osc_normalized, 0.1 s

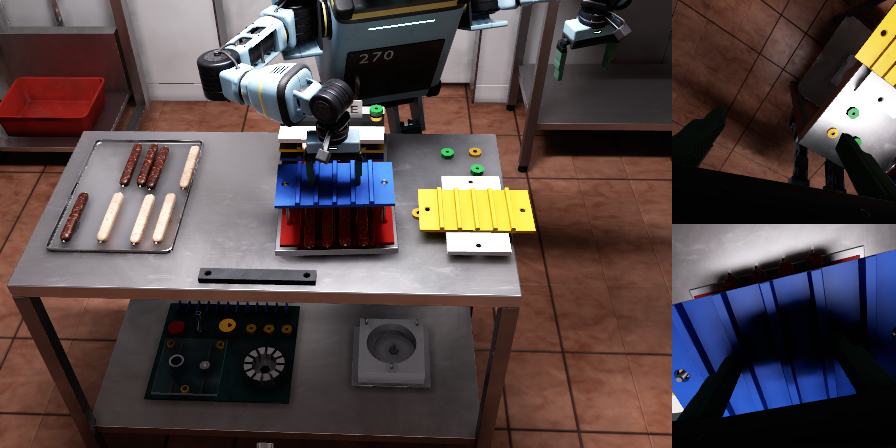R 540 -260 163, -2 0 -100, -22 -98 0, 91. L 453 343 292, 1 0 -100, 7 -100 0, 110. Base. Camera 1788 -500 1228, -71 14 -69, 22 98 -3

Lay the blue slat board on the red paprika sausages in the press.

[-0.001, 0.000, -0.083, 0.000, 0.000, 0.000, -0.27, 0.000, 0.000, 0.000, 0.000, 0.000, 0.000, -1.00, 0.000, 0.000, 0.000]
